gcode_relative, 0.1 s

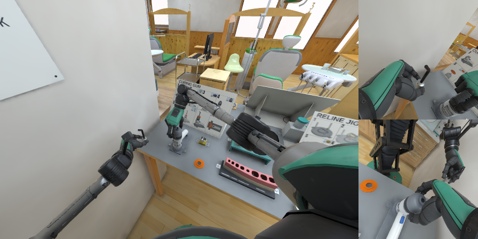R 505 -168 140, 0 -1 -100, -60 80 -1, 54, tips 16 11 125, 24 80 126, 7 80 126, -10 42 56, -22 42 51. L 480 2 179, 44 -70 -57, -85 -53 -1, 9, tips 15 -30 124, 15 -65 125, 7 -45 65, -10 -42 58, -22 -41 53. Base. Head -20 40. Camera 87 -28 612, 71 -26 -65, -34 -94 1

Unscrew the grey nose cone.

T1 G91 G1 X0.4 Y-0.3 Z0.0 A0.3 B0.0 C-10.9 S59.5
T1 M100 (index) -0.2 -1.0 0.0
T1 M100 (ring) 0.0 -1.1 4.4
T1 M100 (little) 0.0 0.8 3.1
T2 G91 G1 X0.0 Y0.0 Z0.0 A0.0 B0.0 C0.0 S0.0
